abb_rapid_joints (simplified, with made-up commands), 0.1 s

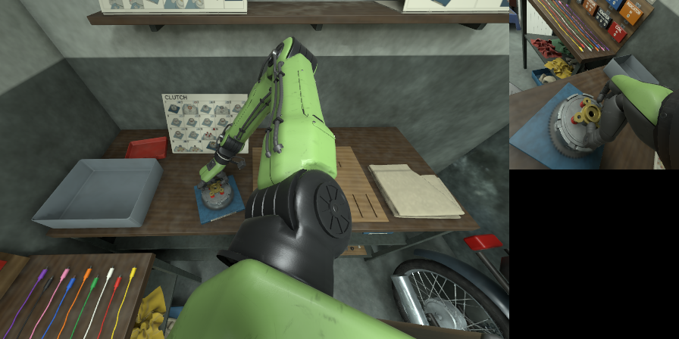R joints -54 109 108 11 68, 381 -344 98, 0 1 -100, 65 76 0, 31, tips 16 15 107, 16 78 108, 7 44 74, -10 40 65. Torso joints 795. Base. Head -66 52. Camera 80 -69 693, 25 -56 -79, -91 -41 0
MoveAbsJ [-53.8,109.0,108.1,11.2,68.4], v10, fine, tool0;
g_MoveTo 30.6;
Set_thumb [16.0,15.4,107.4];
Set_index [15.8,78.1,107.9];
Set_middle [6.5,43.8,74.0];
Set_ring [-10.3,40.1,65.5];
Set_torso [794.9];
Set_base [0.0,0.0,0.0];
Set_head [-66.0,52.1];

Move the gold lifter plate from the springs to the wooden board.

g_MoveTo 30.8;
Set_thumb [16.1,15.2,107.4];
Set_index [15.8,78.3,107.9];
Set_middle [6.5,43.8,74.1];
Set_ring [-10.3,40.1,65.6];
Set_torso [781.8];
